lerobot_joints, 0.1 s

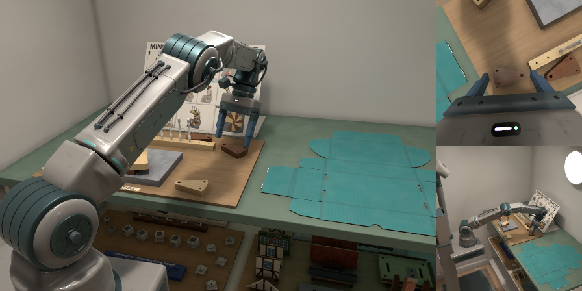R joints 23 59 17 50 -9 95 16, 637 -158 56, -37 18 -91, 45 90 -1, 91. Torso joints 472. Camera -319 -362 511, 87 22 -44, 23 -97 -3
{"j1.pos": 23.4, "j2.pos": 59.5, "j3.pos": 16.5, "j4.pos": 50.3, "j5.pos": -8.6, "j6.pos": 95.1, "j7.pos": 15.7, "grip.pos": 83, "t1.pos": 471.5}

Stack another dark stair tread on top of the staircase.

{"j1.pos": 23.4, "j2.pos": 60.3, "j3.pos": 16.4, "j4.pos": 50.3, "j5.pos": -8.9, "j6.pos": 94.2, "j7.pos": 15.1, "grip.pos": 83, "t1.pos": 471.5}
